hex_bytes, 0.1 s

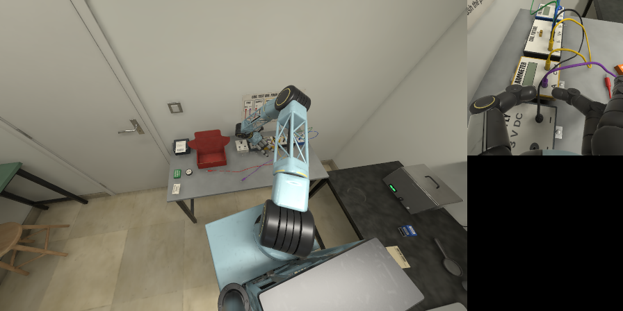R 253 956 846, 73 66 19, 27 -2 -96, 26, tips 0 -27 157, 30 124 157, 0 22 160, -30 125 157. Camera 1024, 0 80 60, 100 0 0

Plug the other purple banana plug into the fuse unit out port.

84F7FE72C800800800DA2800800800800800800800800800800800800
